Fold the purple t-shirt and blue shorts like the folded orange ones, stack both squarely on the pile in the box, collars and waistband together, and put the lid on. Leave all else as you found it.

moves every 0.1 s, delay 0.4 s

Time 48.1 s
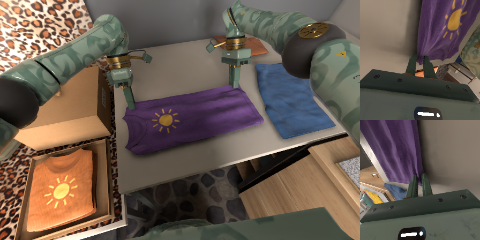C555 R548609361512587452478550584022e557545319 L456609336513586451523450417022e419557297 E492556

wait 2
R499493503502499500500 L499494503503500500500
R499488506505499501500 L498488506505500501500
R499484507507500502500 L498484507507500502500
R499483507508500502500 L499484506508500502500
R499483506508500502500 L498484505509500502500e490496498
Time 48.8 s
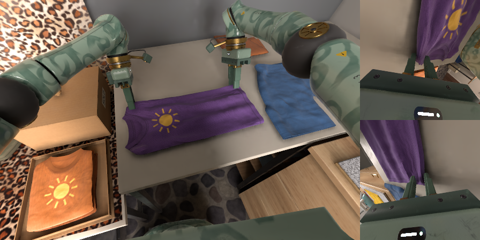C555 R548609361512587452478550584022e557545319 L456609336513587452523450416022e419556297 E492556

R499483503509500502504 L498484503509500502503e489498497
R500484501510500503500 L499485501509500503500
R501484500510500503500 L500485500509500503500
R501485499509500503500 L500485499510500503500
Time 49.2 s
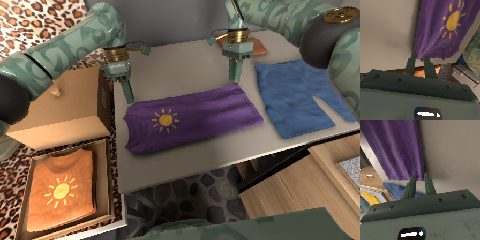C555 R547603365511592461476540588022e565537319 L455602340511592462524460411022e415553297 E492556

R500486497509500503503 L500487497509500502504
R501488495509500502500 L501489496508500502500
R502490494508500502500 L502490495508500502500
R502492494507500502500 L502492494507500502500
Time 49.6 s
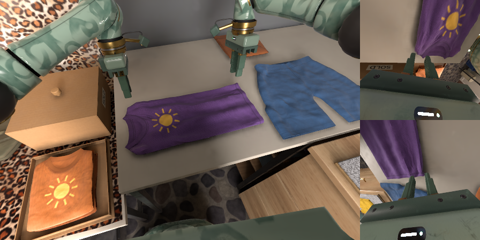C555 R547596366507597475475526593026e578532316 L454596340507597475525474407025e409552295 E492556

R502494494506500502500 L501494493506500501500
R501496496 L501496495
hold
hold
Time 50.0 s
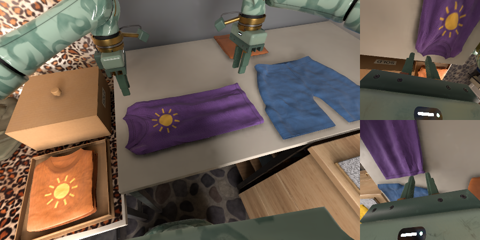C555 R548592364504599487474513596029e589529312 L455591339504599488526487404029e405551294 E492556

hold
E502500
E517502
E545505
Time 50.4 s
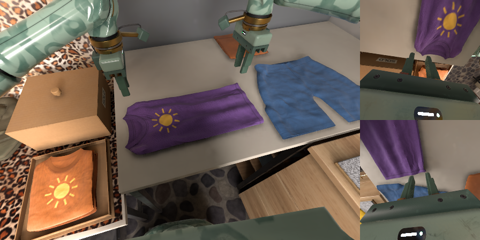C555 R548591363502600491474509596029e591529311 L455590337503600492526492404029e404550293 E492556

E580508
E611511
E632513
E640514
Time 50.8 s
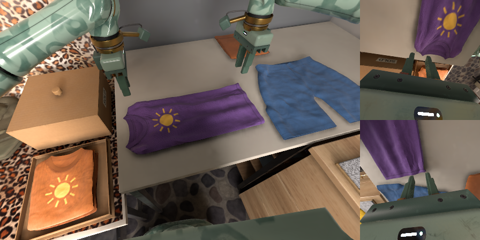C556 R552591361502600491477509597029e594529307 L459590339503600492523491403029e406550296 E494556

E634514
E614512
E582509
hold
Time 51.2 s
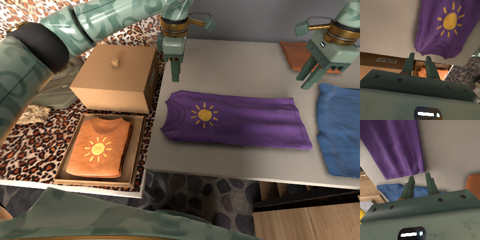C558 R603590323498600491523509597029e616528257 L510589345499600491477491403029e443550331 E521559

hold
hold
hold
hold
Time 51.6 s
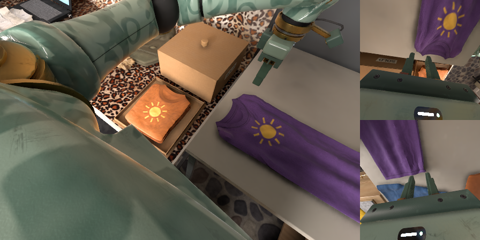C561 R631589266494600493564509576029e613528201 L558589328495600493435491424029e492549346 E548562

hold
hold
E495500
E475499
E443497
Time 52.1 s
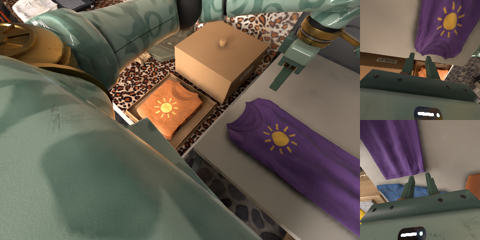C561 R632589260494600493568509573029e611528196 L562589326495600493432491427029e497549346 E550562

E408496
E383495
E374494
E384495
E410496
